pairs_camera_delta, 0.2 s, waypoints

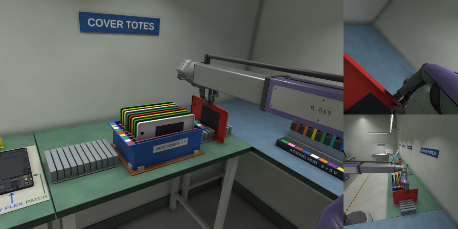R 182 -57 1153, 18 90 40, 83 -36 43, 2, tips 15 38 122, 24 54 121, 6 55 123, -9 31 78, -18 32 70. Base. Camera 539, 9 -92 -38

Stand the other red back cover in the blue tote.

position x=+0 y=+0 z=+0 grip=-2 thumb thumb_x=+2 thumb_y=+19 thumb_z=-8 index index_x=-2 index_y=-7 index_z=-2 middle middle_x=-1 middle_y=-9 middle_z=-4 ring ring_x=+0 ring_y=-1 ring_z=-4 little little_x=+2 little_y=-1 little_z=-4 | base forward=+0 left=+0 turn_left=+0.0
